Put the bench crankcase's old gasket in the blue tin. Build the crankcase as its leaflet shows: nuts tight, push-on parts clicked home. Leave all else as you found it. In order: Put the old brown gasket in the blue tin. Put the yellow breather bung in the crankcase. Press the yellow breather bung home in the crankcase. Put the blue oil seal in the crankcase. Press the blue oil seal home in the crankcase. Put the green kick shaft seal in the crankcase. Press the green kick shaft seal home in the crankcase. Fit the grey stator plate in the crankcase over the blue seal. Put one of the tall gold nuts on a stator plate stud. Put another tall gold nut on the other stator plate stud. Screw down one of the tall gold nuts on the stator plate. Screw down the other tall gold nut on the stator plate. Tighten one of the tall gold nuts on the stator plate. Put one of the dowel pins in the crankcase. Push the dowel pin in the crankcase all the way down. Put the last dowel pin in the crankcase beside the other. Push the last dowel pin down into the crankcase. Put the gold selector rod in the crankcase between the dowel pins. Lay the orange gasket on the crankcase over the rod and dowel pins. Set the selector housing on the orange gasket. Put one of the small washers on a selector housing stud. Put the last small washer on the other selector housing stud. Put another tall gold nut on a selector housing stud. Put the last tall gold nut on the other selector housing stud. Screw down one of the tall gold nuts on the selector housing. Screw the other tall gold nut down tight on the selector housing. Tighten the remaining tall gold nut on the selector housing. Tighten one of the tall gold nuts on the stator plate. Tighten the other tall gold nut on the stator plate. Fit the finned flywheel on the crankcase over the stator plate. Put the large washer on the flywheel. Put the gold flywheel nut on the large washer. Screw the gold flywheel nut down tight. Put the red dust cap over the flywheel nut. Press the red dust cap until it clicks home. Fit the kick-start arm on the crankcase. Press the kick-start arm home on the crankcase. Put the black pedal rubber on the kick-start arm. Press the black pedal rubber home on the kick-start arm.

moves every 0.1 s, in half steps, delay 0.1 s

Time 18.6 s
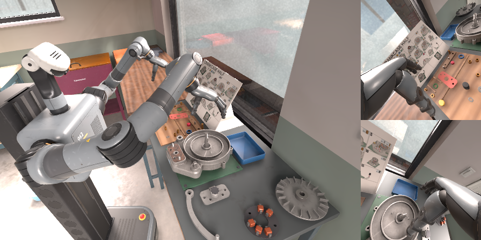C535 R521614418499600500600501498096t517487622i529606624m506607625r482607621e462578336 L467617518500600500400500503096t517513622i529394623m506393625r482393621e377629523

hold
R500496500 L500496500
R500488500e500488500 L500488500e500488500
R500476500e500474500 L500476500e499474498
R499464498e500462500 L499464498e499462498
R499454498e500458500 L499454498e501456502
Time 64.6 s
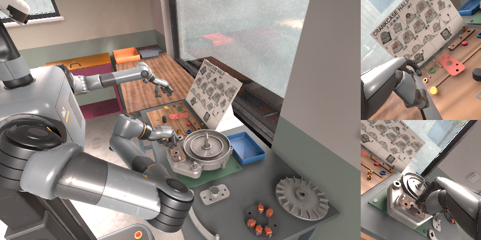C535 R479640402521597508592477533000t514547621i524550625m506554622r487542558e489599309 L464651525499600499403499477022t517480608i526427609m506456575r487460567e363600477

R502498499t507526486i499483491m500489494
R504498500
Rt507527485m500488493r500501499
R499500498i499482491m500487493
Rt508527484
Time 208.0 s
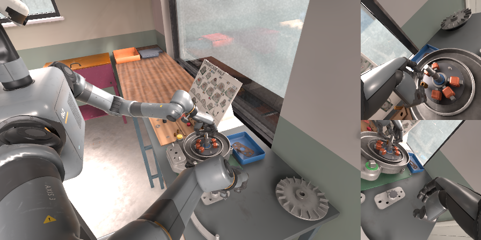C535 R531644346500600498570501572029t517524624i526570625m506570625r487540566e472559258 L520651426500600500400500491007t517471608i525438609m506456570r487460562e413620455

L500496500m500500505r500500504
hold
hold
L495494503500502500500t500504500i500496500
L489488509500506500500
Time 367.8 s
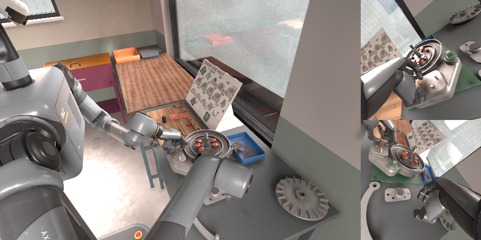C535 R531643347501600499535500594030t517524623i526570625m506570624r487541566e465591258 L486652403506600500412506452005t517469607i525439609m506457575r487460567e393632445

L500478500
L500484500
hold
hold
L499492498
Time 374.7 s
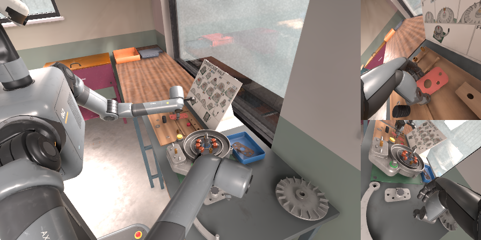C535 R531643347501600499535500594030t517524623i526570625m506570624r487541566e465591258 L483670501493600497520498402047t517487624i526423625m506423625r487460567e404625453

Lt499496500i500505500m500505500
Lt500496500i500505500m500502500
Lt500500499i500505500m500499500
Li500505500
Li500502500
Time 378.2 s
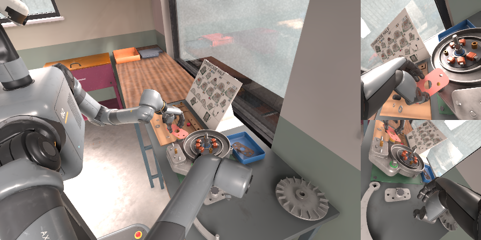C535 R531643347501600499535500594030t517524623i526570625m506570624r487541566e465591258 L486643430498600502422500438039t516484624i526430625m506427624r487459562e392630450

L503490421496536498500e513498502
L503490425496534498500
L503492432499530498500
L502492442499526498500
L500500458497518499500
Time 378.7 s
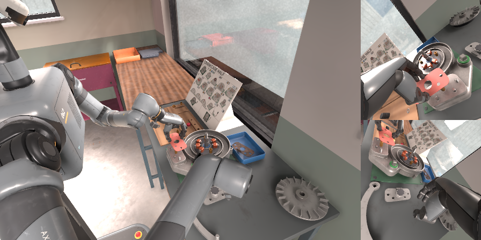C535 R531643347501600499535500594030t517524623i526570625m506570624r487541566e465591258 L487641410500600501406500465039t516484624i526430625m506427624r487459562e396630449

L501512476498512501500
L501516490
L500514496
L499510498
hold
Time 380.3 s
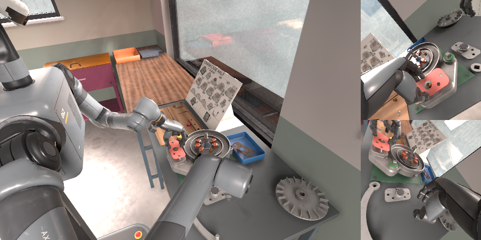C535 R531643347501600499535500594030t517524623i526570625m506570624r487541566e465591258 L486646406495600495405494470039t516484624i526430625m506427624r487459562e394631448

hold
L500502500
L499504498500498500500
L497504499
L498504501
L500504500500498500500
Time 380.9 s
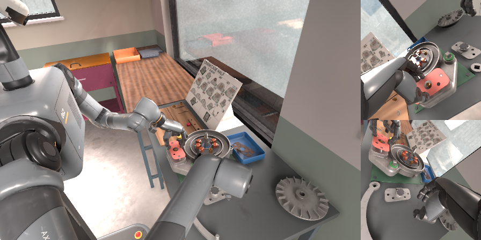C535 R531643347501600499535500594030t517524623i526570625m506570624r487541566e465591258 L486647406495600495405494469039t516484624i526430625m506427624r487459562e394631448

L500506500
L499506498
L500508500
L500510500
L500510500
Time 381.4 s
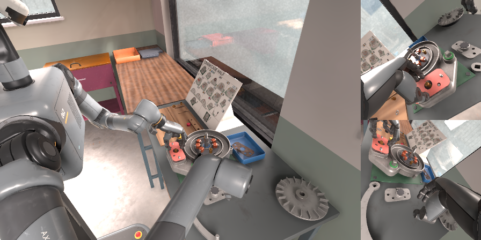C535 R531643347501600499535500594030t517524623i526570625m506570624r487541566e465591258 L486649406495600495405494468038t516484624i526430625m506427624r487459562e393631447

L500508500
L500508500
L500510500
L500510500
L500500500
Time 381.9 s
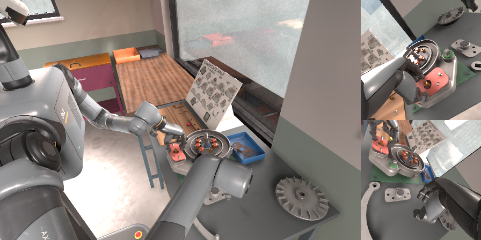C535 R531643347501600499535500594030t517524623i526570625m506570624r487541566e465591258 L486651406496600495405494468038t516484624i526431625m506428624r487459562e392631447

hold
hold
hold
hold
hold
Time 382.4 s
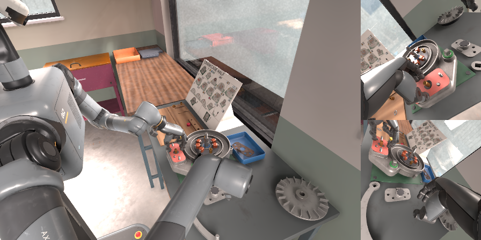C535 R531643347501600499535500594030t517524623i526570625m506570624r487541566e465591258 L486651406496600495405494468038t516484624i526430625m506427624r487459562e392631447

hold
Li500500499m500501500
Lt501498500i500497500m500499500r500501502
Lt501499500i501494500m500497500r500501504
Lt501500500i501494500m500496500
hold
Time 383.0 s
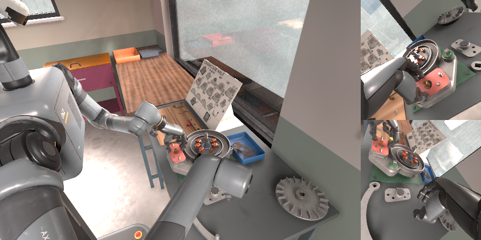C535 R531643347501600499535500594030t517524623i526570625m506570624r487541566e465591258 L486651406495600495405494468042t516483624i526425625m506425624r487460566e392631447

hold
hold
hold
hold
hold
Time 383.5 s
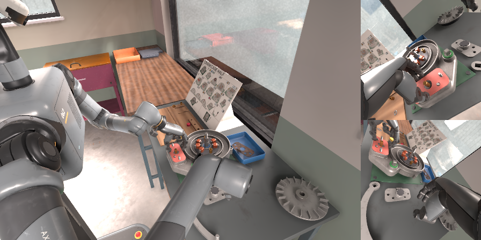C535 R531643347501600499535500594030t517524623i526570625m506570624r487541566e465591258 L486651406495600495405494468044t517484624i526423624m506423624r487460566e392631447

L498490501
L498476501
L500470500
L500472500
L499482498
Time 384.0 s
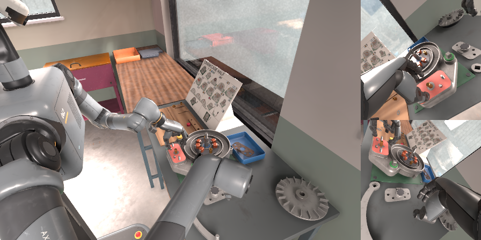C535 R531643347501600499535500594030t517524623i526570625m506570624r487541566e465591258 L486645406496600495405494468044t517484624i526423624m506423624r487460566e394631447

hold
L500498500
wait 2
Lt500501500i500497501m500502499
Lt500509501i501489502m500514492
Lt500519501i502481502m500525478
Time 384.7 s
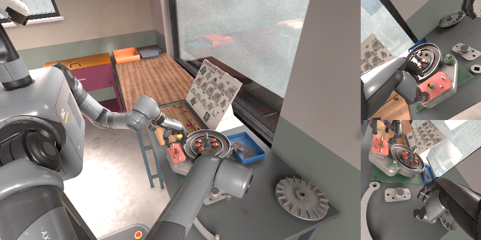C535 R531643347501600499535500594030t517524623i526570625m506570624r487541566e465591258 L486644406496600495405494468045t517485624i527420626m506427622r487460566e395631447

Lt500526499i502480500m500529461
Lt501521497i502482497m500520459
Lt500512497m500509476
Lm500503491
Lm500500496
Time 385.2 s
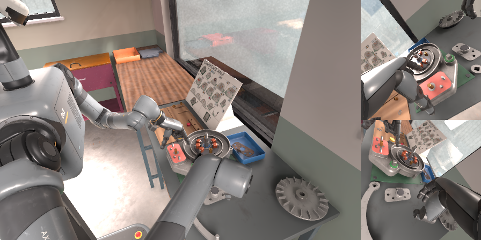C535 R531643347501600499535500594030t517524623i526570625m506570624r487541566e465591258 L486644406496600495405494468069t517512622i529395624m506457578r487460566e395631447

Rt500498500i500502500m500502500 Lt500497501i500501500
R498502504500496500500t500493500i501507500m500507500 L499500510t500492501i499507501
R495506508500492500500t500487500i501512500m500512500 L500500523t500489501i499511501
R494512513500488500500i501511500m500511500 L499500540t500489501i499514499
R493516519500482500500 L498502558502502499500t500490497i499512494
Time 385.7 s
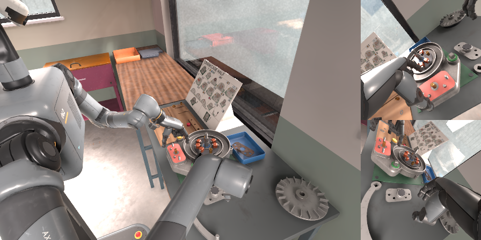C535 R531645348501600500529500596051t517513623i527581625m506581625r487541566e466592259 L486644411496600495405494468054t517502623i528406625m506456575r487460566e393631449

R489520523500476500500 L497504575t500488491i499512488
R485524528500472500500 L496502589502504499500t500487485i499512486
R486528530500468500500 L492502599502504499500t500489487i499511490e454476544
R485530533500466500500 L490502602502504499500t500490492i499511495e451472542
R483530534500466500500 L484502604503504498500t500490497i499510499e448472534
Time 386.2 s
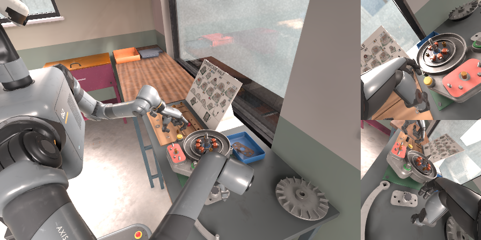C535 R527652356501600500502500600056t517510623i527583625m506583624r487541566e470596266 L484645436496600496404495471026t517484609i526426609m506456575r487460566e381625459

R483528534500466500500 L478502602i499506500e445472529
R484528531500468500500 L473502601502502499500t500496500i500503500
R486526527500470500500 L471502598502504499500t500499500
R489522523500474500500 L467504595503504498500
R491518520500480500500 L462502594t500498500
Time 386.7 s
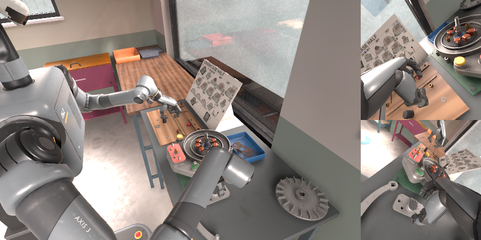C535 R523659364501600500473500596056t517510623i527583625m506583624r487541566e475601275 L477646463497600498403497475016t517477608i526432609m506456575r487460566e366617465

R492518514500486500500 L457502590502502499500t500500499i500503499m500500499r500500499
R495520508500492500500 L455502584502504499500i500501500m500500501r500500501
R498518504 L461502571502504499500t500499500m500500501
R500512500 L469504557502502499500i500499500m500500501r500500501
R500506500 L479510539
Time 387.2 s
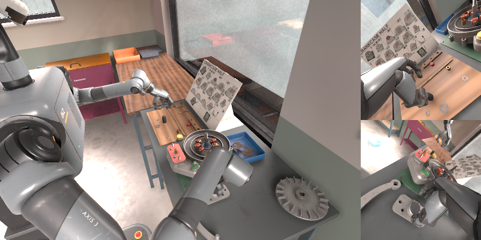C535 R522664367501600500466500594056t517510623i527583625m506583624r487541566e476603278 L466647485499600499403499477014t517476608i526433609m506456575r487460567e355610467

L489518521t500499500
L495516510
L498514504
hold
hold
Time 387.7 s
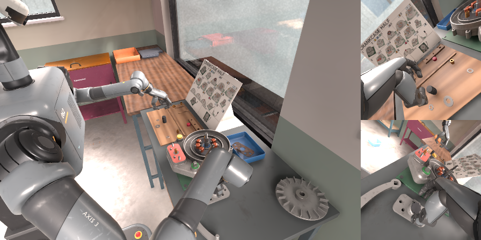C535 R522664367501600500466500594056t517510623i527583625m506583624r487541566e476603278 L464651488499600500403499477014t517475608i526433609m506456575r487460567e353610466

R501510497498500501500 L501500497
R501518494
R501520497
R502518499499500498500
R500514500
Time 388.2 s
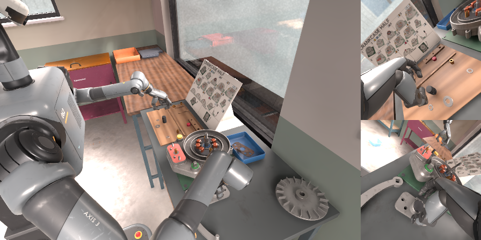C535 R522668366501600499466501594056t517510623i527583625m506583624r487541566e476604279 L464651488499600500403499477014t517475608i526433609m506456575r487460567e353610466

R499508498
R499504498
R500502500
hold
hold
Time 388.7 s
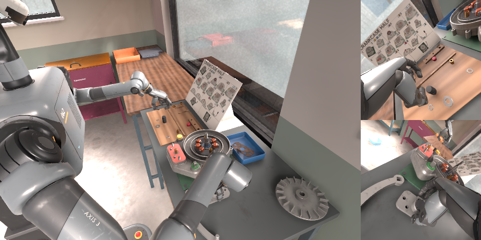C535 R522670366501600499466501594056t517510623i527583625m506583624r487541566e475605279 L464651488499600500403499477014t517475608i526433609m506456575r487460567e353610466

Rt500504500i500497500m500497500
Rt500507500i500495500m500495500
hold
Ri500495500m500495500
Rt500504500i500495500m500495500
Ri500499500m500500501
Rt500499500m500499500
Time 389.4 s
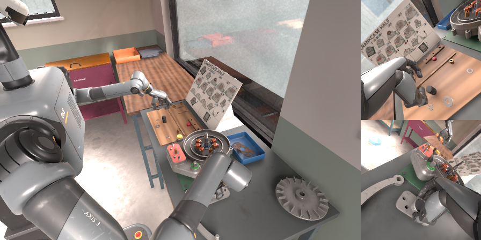C535 R522670366501600499466501594045t517517623i526578625m506578625r487541566e475605279 L464651488499600500403499477014t517475608i526433609m506456575r487460567e353610466

Rt500506500i500497500m500497499r500500499
Rt501513498i499492499m500493498r500500497
Rt501518497i499490499m500491498
Rm500491498r500500497
Rt501518496i499489498m500490497r500500497
hold
Rr500500497
